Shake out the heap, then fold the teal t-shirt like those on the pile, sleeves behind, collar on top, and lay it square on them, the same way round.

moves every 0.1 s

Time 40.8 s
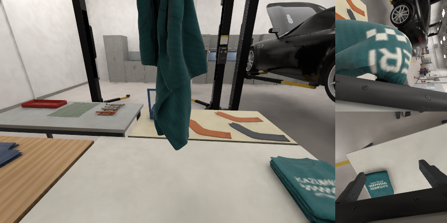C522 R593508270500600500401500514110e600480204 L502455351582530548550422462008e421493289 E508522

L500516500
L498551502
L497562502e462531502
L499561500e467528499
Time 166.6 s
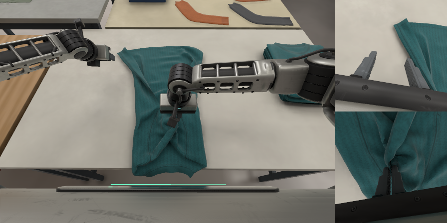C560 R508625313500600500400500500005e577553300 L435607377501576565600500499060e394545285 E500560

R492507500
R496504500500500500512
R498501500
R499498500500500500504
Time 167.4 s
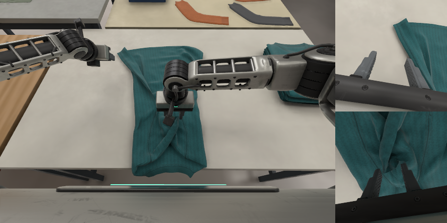C560 R507620314500600502400500500041e576551301 L435607377501576565600500499060e394545285 E500560

R520472518509501500500
R529476526510500500503
R535482534512500500500
R538488539513500500505
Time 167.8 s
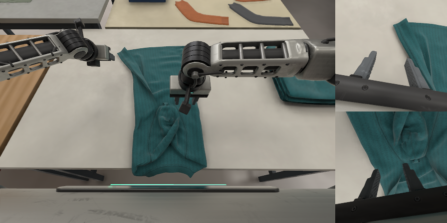C560 R518609325500598518400500501048e588543300 L435607377501576565600500499060e394545285 E500560

R539493542514500499500
R539496542514500499503
R539498542514500500500
R540498542514500500504
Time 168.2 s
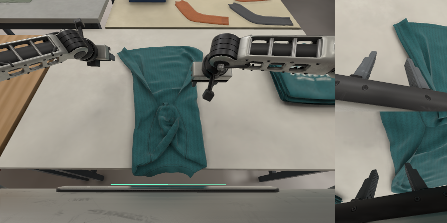C560 R535607343500593538400500501056e599540294 L435607377501576565600500499060e394545285 E500560

R539499542514500500500
R537500542514500500500
R535501543513500500500
R532501543512500500500
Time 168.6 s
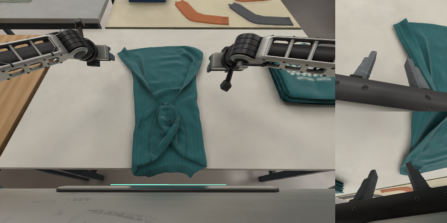C560 R552607362501583555400500501060e605540288 L435607377501576565600500499060e394545285 E500560

R528500542510500500500
R523500538508500500500
R513499523
R503500508
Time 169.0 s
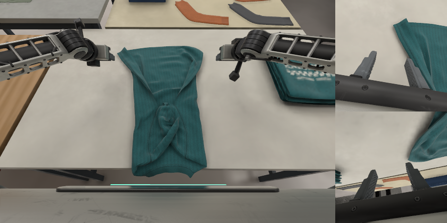C560 R562607376501577564400500501060e605541289 L435607377501576565600500499060e394545285 E500560

hold
hold
hold
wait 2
R500501499
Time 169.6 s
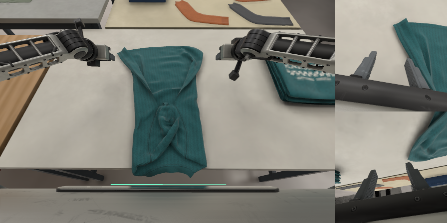C560 R561607377500576564400500501060e604541289 L435607377501576565600500499060e394545285 E500560

hold
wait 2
R500499500
L500499500
Re501502500 Le499500501
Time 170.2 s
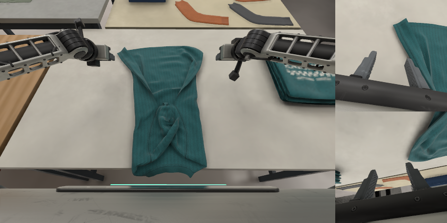C560 R561607377501577564400500501060e605541289 L435607377501576565600500499060e394545285 E500560

hold
Re502505499 Le498505500
Re502507499 Le498507500
Re503508499 Le497508500
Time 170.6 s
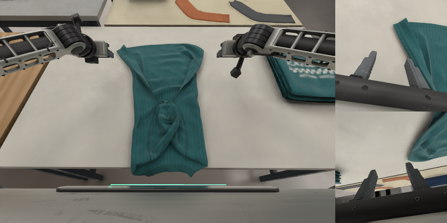C560 R561603377500577564400500501060e605539289 L435602377501576565600500499060e393543285 E500560

Re503507500 Le497508500
R500499500e503508499 Le497510499
Re503509499 Le498510500
Re503510499 Le498511500
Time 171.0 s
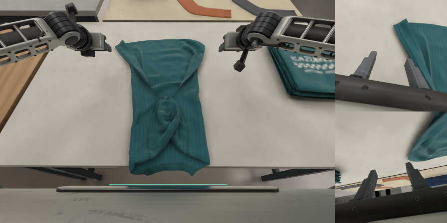C560 R561595377501576564400500501060e607535288 L435595377501576565600500499060e392539285 E500560

Re503511499 Le498512500
Re502511499 Le498511500
Re502510499 L500499500e498510500
Re502510500 Le498510500
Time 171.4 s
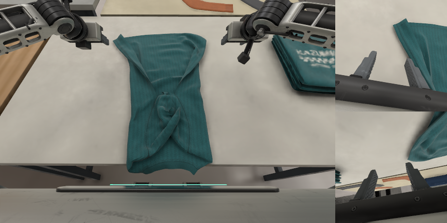C560 R561587377500576564400500501060e608532288 L435587377501576565600500499060e391537285 E500560

Re502511499 Le498512501
Re502513499 Le498513500
Re502513499 Le499513501
Re501513500 Le499514501
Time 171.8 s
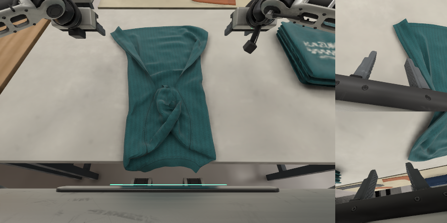C560 R561578377500576564400500501060e609528288 L435578377501576565600500499060e390532285 E500560

Re501513500 Le499514501
Re501513500 Le500514501
Re501512500 L500500500e500513501
Re500513500 Le500513501
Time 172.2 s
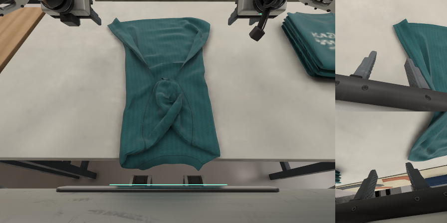C560 R561568377500576564400500501060e609524287 L435568377501576565600500499060e390529285 E500560

Re500513500 L500501500e500513501
R500501500e500512500 Le501512502
Re500510500 Le501511502
Re500508500 Le501508502
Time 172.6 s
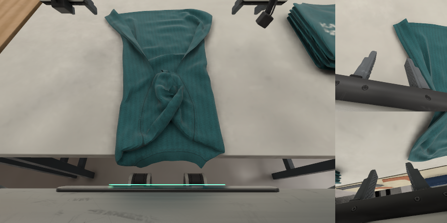C560 R561560377500576564400500501060e609521287 L435560377501576565600500499060e390526286 E500560

hold
Re500506500 L500501500e501505501
Re500506500 Le500507500
hold
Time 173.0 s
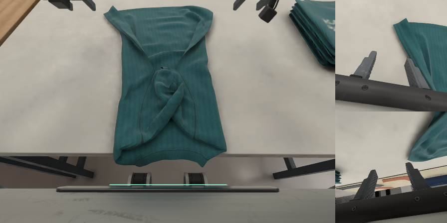C560 R561558377500577564400500501060e609521287 L435558377501576565600500499060e390526286 E500560

hold
hold
hold
R494505512501501500500 L504505511500498500500
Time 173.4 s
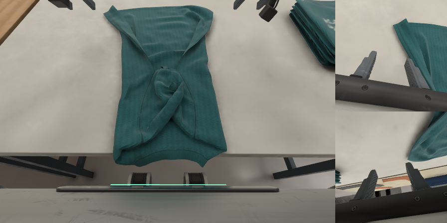C560 R561558377501576565400500501060e609521288 L435558378501576565600500499060e390526286 E500560

R488509524 L508509522501497500500
R486512528501502500500 L510512526501497500500
R487510526 L509510523501496500500
R488509524502502499500 L509509521501496500500
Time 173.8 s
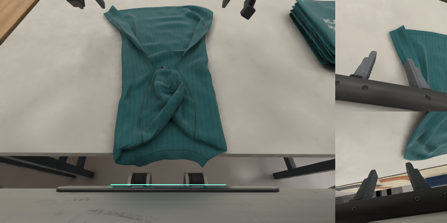C560 R555562389502575566400500503060e600522295 L439562388497575566600500505060e398528293 E500560

R489510523 L508510521501496500500
R489510521502502500500 L507510519501497500500
R490509519 L506509517502497501500
R492509517501502500500 L506509515502496500500
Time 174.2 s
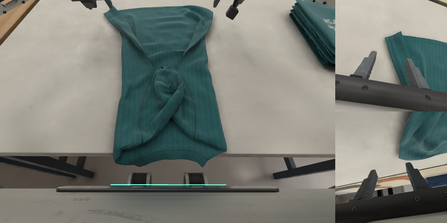C560 R551566398504574567400500506060e591525301 L442566397493574567600500510060e406530299 E500560

R493509516501502500500 L505510514501496500500
R493509514 L504510512501497500500
R494510512501501500500 L504509510501498500500
R495510511 L504509509
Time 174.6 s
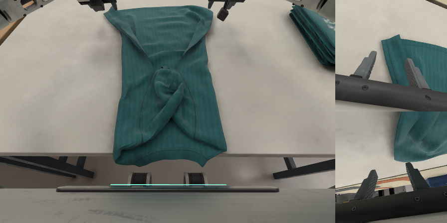C560 R548571404506573568400500508060e583527304 L444570402491574567599500514060e413532302 E500560

R496509510 L503509508500499500500
R496509509 L503510507500498500500
R496510508500501500500 L502510506
R497510507 L502510505
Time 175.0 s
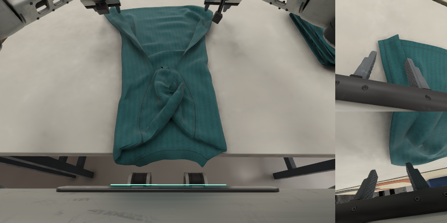C560 R546575408506573568400500509060e577529306 L445575405489574567599500516060e417534304 E500560

R498508505 L501508504500499500500
R499505502 L501505502
hold
hold
hold
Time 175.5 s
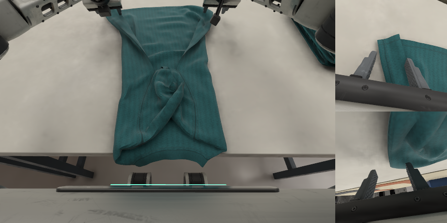C560 R546576409506573568400500509060e575530307 L446576405489574567599500517060e419535304 E500560

R500506500 L500505500
R500511500 L500511500
R499512500 L500512500
R500508501 L500509500e499500499
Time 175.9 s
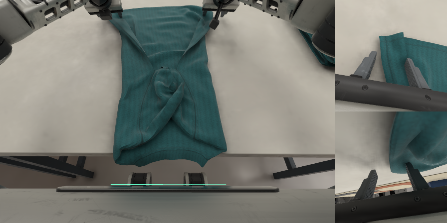C560 R546580408506573568400500509060e574532307 L446580405489574567599500517060e419536304 E500560

R500504500
R500502500500500500487 L500503500500500501487
R498500501 L502503501
R496501501500500500481 L504503501500500500475
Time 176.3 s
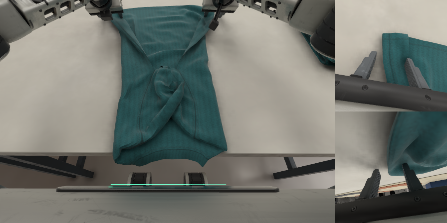C560 R546580409506573568400500509047e574532307 L446580406489573567599500517059e419535305 E500560

R494501501 L505503501
R495501501500501500488 L505503501499500500476
R494500500 L505503501
R495500500500500500490 L506503501499500500490
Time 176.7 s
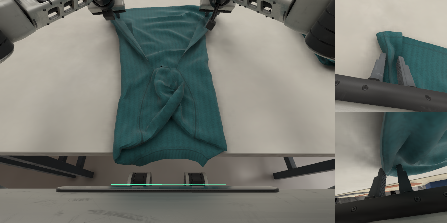C560 R543580409507573568401500510023e572532308 L448580406489573567599500517024e421535305 E500560

R494500501500499500490 L506503501499500500490
R495501501500500500493 L505503501500500500493
R495501501500500500493 L506503501500500500493
R495501501 L507503500
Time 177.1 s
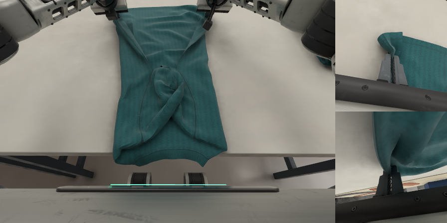C560 R541580409507573568400500510004e570532308 L450580407489573568599499517005e423535306 E500560

hold
hold
hold
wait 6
R499490503500498500500 L503492503499502500500
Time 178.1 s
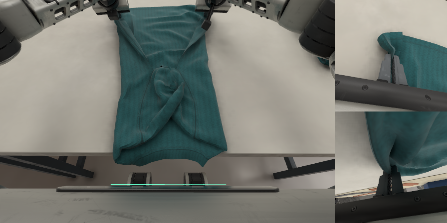C560 R540580409507573568400500509004e569532308 L451580407489573568599500517005e423535306 E500560

R497479504500497500500 L505482505499504501500
R495474504500496500500 L507477506499506500495
R493478504500496500500 L508479506499506500500
R491482505500495500500 L511482507500506500500
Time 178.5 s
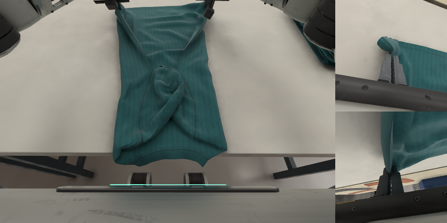C560 R538571411503573568400500504004e568528308 L454571409493574567600500510003e426531307 E500560

R488484505500495500500 L513484507501507501500
R485485505501494500500 L516486507501507500500
R483487505501494500500 L518487507501507500500
R482491504501494500500 L521491507501508500500
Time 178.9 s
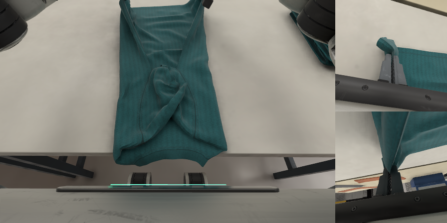C560 R532565413497572569400500495004e563525309 L461565412500573568600500499003e431529308 E500560

R481495504501494500500 L521494506501508500500
R480500504501494500500 L521499505501508500500
R479505503500493500500 L521505504501507500500
R480510502500493500500 L521510504500507500500
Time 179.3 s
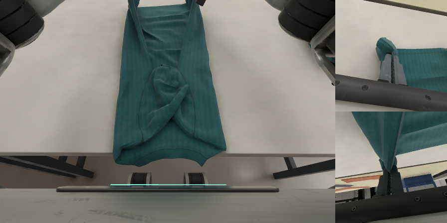C560 R524564415490572569401500486004e555525310 L470565414508572569599500488003e438529309 E500560

R482513501500493500500 L520513503500507500500
R484514501500494500500 L518514502500507500500
R486514501500495500500 L514515502500505500500
R489515499500496500500 L510514502500504500500
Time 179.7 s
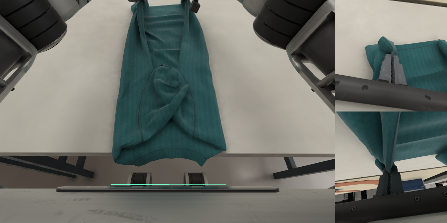C560 R516570415484572567403500477004e546528309 L477571415514573567598500479003e447530310 E500560

R493513499501497500500e495502500 L507513501500503500500
R496511499e500501501 L506512500500502500500
R498506499500499500500 L504507500
hold
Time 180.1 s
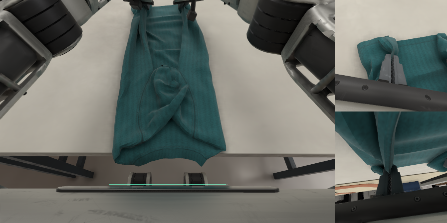C560 R514575414482572567404500474004e544529308 L480576415516573567597500476003e452532309 E500560

hold
hold
L500500500500501500500
hold
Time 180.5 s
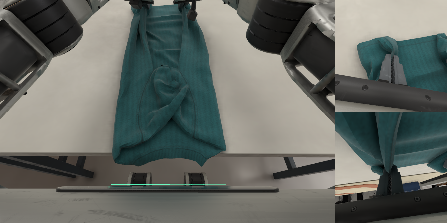C560 R514575414482572567404500473004e544529308 L480575415517573567597500475003e452532309 E500560

E500493
E500474
E500455
E500450
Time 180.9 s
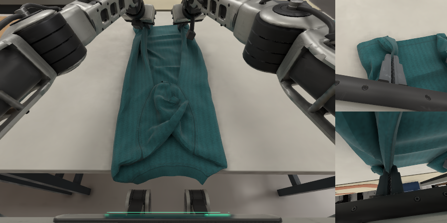C553 R514577412482572567404500473004e544531306 L480578413517573567597500475003e452534307 E500553

E500464
hold
hold
hold
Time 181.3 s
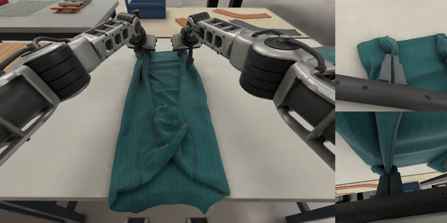C548 R514579411482572567404500473004e544533305 L480579412517573567597500475003e452536306 E500548

hold
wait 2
R503504500500502500500 L498504499501499500500
R505507500500505500510 L496507498501498500511
R505507499 L495507498
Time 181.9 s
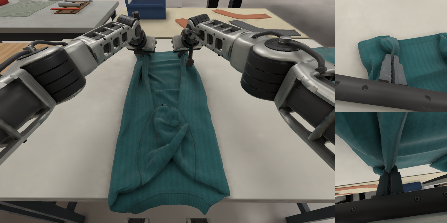C548 R515581411484572568403500477006e545534305 L479581412516572568597501477009e449538306 E500548

R504505499499501500520 L498504498500500499517
R503502499 L499501499
R499499499 L500499499500500500500
R497494499 L502494499
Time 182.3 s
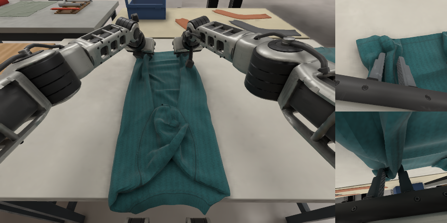C548 R516582410485572567403500477026e547534305 L478582411516572568597500477026e446539305 E500548

R494489497500500500504 L505489497500500500504
R493482494 L507482494
R495477491500500500504 L506477491500500500504e483489501
R498473484 L502473484e472487501
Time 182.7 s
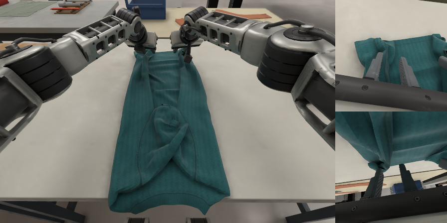C548 R513574408485572567403500478034e553529306 L481575409516572568597500477034e441536306 E500548

R504474478500501501500e539470498 L497473478499501501500
R514482473497507502500 L491482473498505503500
R522491472494513504504 L488490471496509504504
R523496472493516505500 L487496471495512505500
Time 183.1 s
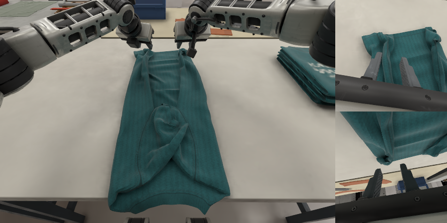C548 R519566397489574566401497487038e568517304 L478566398517574565596503471038e426532304 E500548

R521496472493516506500 L489495472495513506500
R519495471493516506500 L490495471494513507500
R518496471493516505504 L491495471494512507504
R517496472493516505500 L492496471495512506500
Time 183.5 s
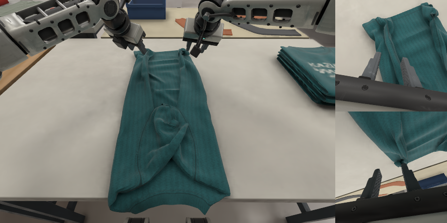C548 R527564385498580560401488512042e578511301 L473564385521581555588509453042e415530300 E500548

R516496472493516505500 L492496471495513506500
R515496471493516505500 L492496471494513506500
R514496471493516505504 L492496471494512506504e484492492
R513496472493517505500 L492496471495512506500
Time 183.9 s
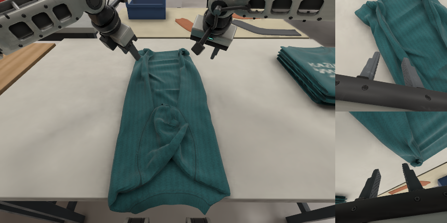C548 R534562372505585552408483536046e585507297 L469562372523586545577513437046e408528296 E500548

R512497471493517505500 L493496471495512506500
R512497471493516506500 L493496471495512506500
R511496471493516506504 L493496471495512506504
R510497471493516505500 L494497471494512506500
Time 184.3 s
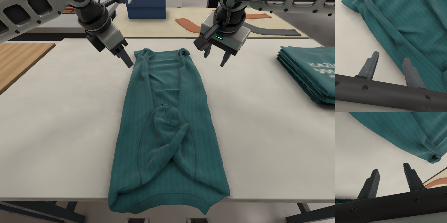C548 R539560360509591542422481560050e591505293 L466560360522591535563514424050e402526293 E500548

R509497471493516505500 L494497471494512506500
R509498471493516505500 L494497471495512506500
R508497471493516505504 L494497471495512506504
R507497471493515505500e510495491 L495498471495512506500
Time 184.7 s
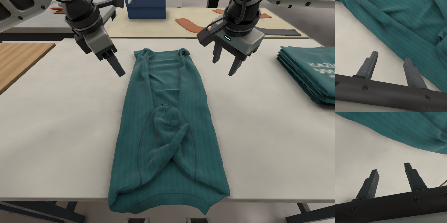C548 R543559347511595530440482578054e596504290 L464559347519595524547513413054e399525290 E500548

R506498471493515505500e510495491 L496498471495512507500
R506499471493516505500e510497491 L495498471494512507500
R504498471493516505504 L496498472494512506504
R503499471493516505500 L496499472495512506500e496494496
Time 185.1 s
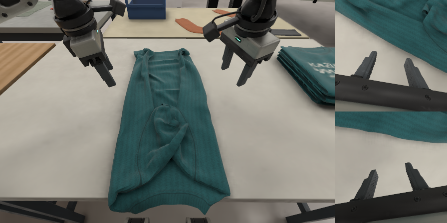C548 R545558334509598518462487591058e601503286 L462558334513598514529510405058e397523288 E500548

R503499471493516505500 L496499471495512506500
R503499471493516505500 L497499471495512506500
R501499471493516505504 L497499471495512506504
R500500471493516506500 L497499471495512506500
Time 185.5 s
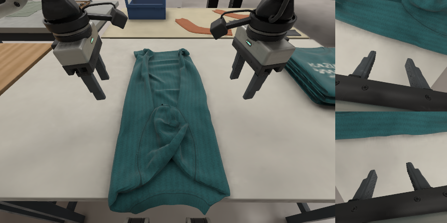C548 R546558321504600506486494599062e606503281 L460558321505600506510505401062e395522287 E500548

R500500473494515505500 L498500473495511506500
R500500484496509503500 L499500484497506504500
L500500495
L500500500499500500500
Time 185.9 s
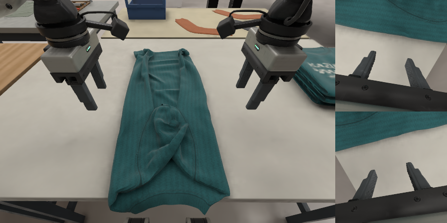C548 R546558314500600500500500600062e609504279 L460558314500600501500501400062e395521287 E500548

R500500500 L500500500
hold
hold
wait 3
R496500516503507504497 L502500518503494497497
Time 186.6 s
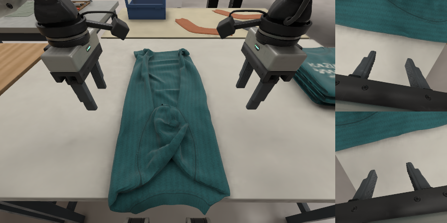C548 R546558314500600500500500600062e609504279 L460558314500600500500500400062e395521287 E500548

R493500533506513507496 L504501536505487494495
R492501541507515508500e494501506 L505501542506484492500e504501504
R492501540508516509497 L505501541507484492500e505500504
R492500539508516509500 L505500541507484493500
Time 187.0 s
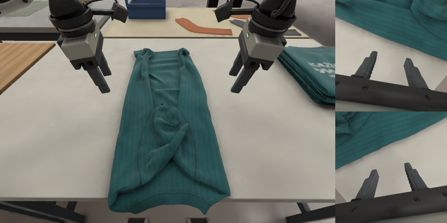C548 R543558330490599511522492597055e607505281 L461558330509599510521507403057e397522289 E500548

R492501539508515509500 L505502540507484493496
R492502539508515509500 L505502539507484492500
R492501538508516509496 L505502539508484492500
R492502538508516508500 L505502538508484492500
